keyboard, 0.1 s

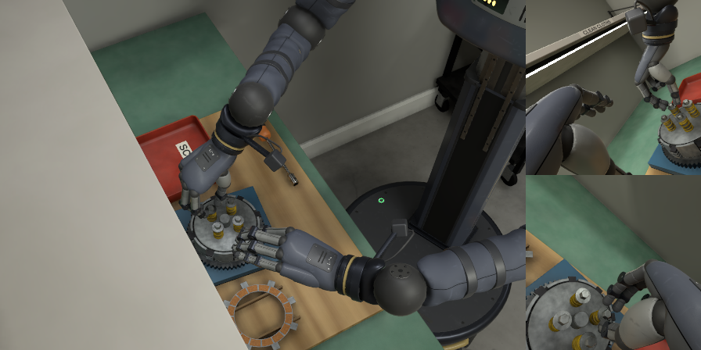R -97 1002 627, 1 100 -1, -84 1 -54, 17, tips 15 31 125, 24 62 125, 6 63 125, -10 41 65, -21 39 59. L 14 932 488, -56 78 26, 71 62 -33, 96, tips 15 12 123, 21 -106 124, 4 -106 125, -13 -107 122, -28 -104 102. Base. Camera 1117, 0 82 57, 100 0 0

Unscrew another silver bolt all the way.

R> d1 e13 x4 thumb 0 4 0 index 0 -1 1 middle 0 -3 0 ring 0 -1 1
